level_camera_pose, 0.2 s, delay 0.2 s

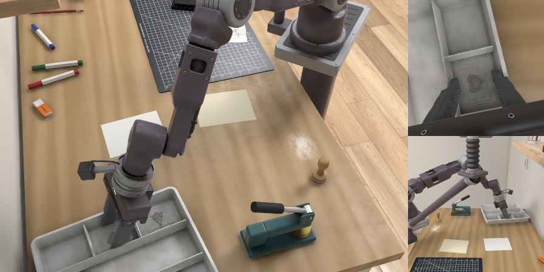R -187 801 434, -33 93 -16, -42 0 91, 52. Camera 824, -1 76 65, 100 1 0
R453700359467593484458500591052

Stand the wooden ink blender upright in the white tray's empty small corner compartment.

R453699359467593484458500591061
